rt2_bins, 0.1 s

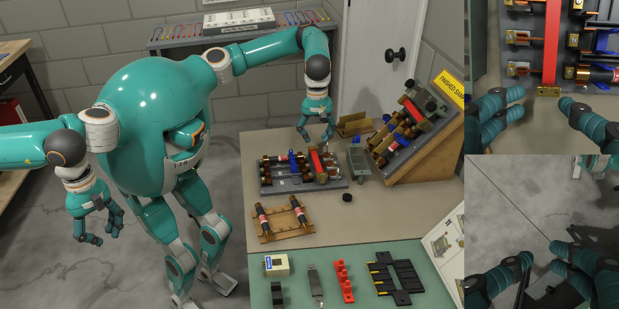R 330 -406 173, 0 0 -100, -5 100 0, 17, tips 0 -17 145, 12 16 146, -12 16 147. L 447 267 90, 0 0 -100, -73 -68 0, 35, tips 0 27 145, 12 -26 147, -12 -26 147. Base. Camera 964 -596 772, -59 56 -59, 74 66 -11

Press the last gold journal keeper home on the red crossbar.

0 128 128 128 128 128 128 222 128 128 128 128 128 128 128 128 128 127 127 127 128 128 128 182 128 128 128 128 128 128 128 128 128 128 128 128
